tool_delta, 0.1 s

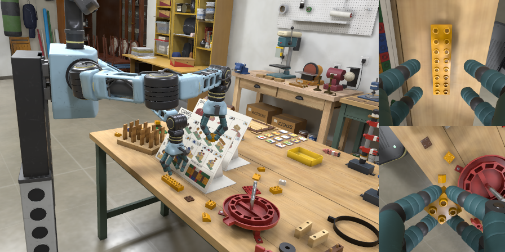R 114 400 1076, 0 100 0, 100 0 7, 3, tips 19 -7 131, 19 12 130, -19 13 131, -19 -12 130. L -21 639 1249, 0 100 0, -78 0 -62, 47, tips 19 32 131, 19 -32 131, -19 -31 131, -19 32 131. Base. Camera 1501, 2 33 94, 100 -7 0

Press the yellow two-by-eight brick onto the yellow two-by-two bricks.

R500500500500500500497t499511495i503484493m502479489r502520489 L498500507500500500501t500500500i500499499m500500500r500500500 B500500500
